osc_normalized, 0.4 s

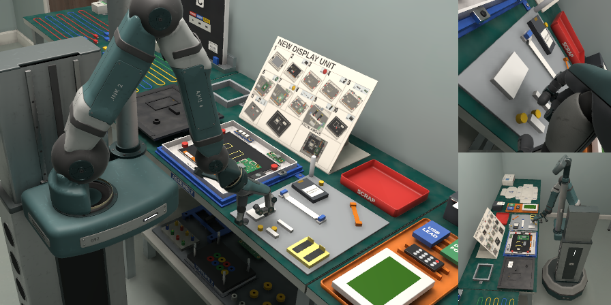R 216 369 35, 25 -2 -97, 8 100 0, 30, tips 16 16 107, 16 77 107, 6 44 74. Base. Camera 986 -371 900, -65 54 -53, 62 79 4

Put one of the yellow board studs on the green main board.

[0.010, 0.017, -0.020, -0.002, -0.004, -0.003, 0.57, 0.011, 0.068, -0.005, 0.008, -0.066, 0.001, 0.000, 0.000, 0.000, 0.000, 0.000, 0.000]
